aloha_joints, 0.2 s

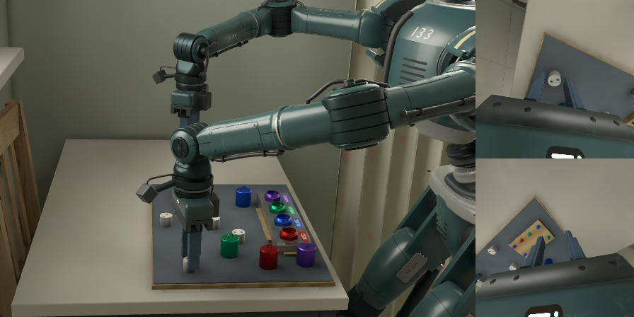R joints 91 42 -99 87 -89 82 -110, 518 -226 119, -1 0 -100, -43 -90 0, 40. L joints 87 30 -109 75 -87 70 -125, 539 183 39, 0 0 -100, 16 -99 0, 36. Torso joints 357. Base. Camera 625 1305 622, -13 -93 -33, -99 12 5
[1.519, 0.525, -1.902, 1.317, -1.527, 1.216, -2.184, 0.33, 1.583, 0.726, -1.731, 1.510, -1.549, 1.425, -1.913, 0.37, 0.357, 0.000, 0.000, 0.000]

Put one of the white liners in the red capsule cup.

[1.519, 0.525, -1.902, 1.317, -1.527, 1.216, -2.184, 0.14, 1.583, 0.726, -1.731, 1.510, -1.549, 1.425, -1.913, 0.37, 0.357, 0.000, 0.000, 0.000]
